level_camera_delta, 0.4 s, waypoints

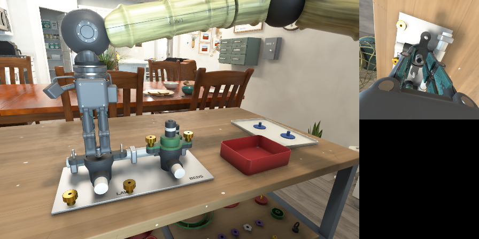R -181 199 423, 0 100 0, -37 0 93, 30. Camera 1105, 1 31 95, 100 -4 0

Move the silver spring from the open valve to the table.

R501507500500500500500
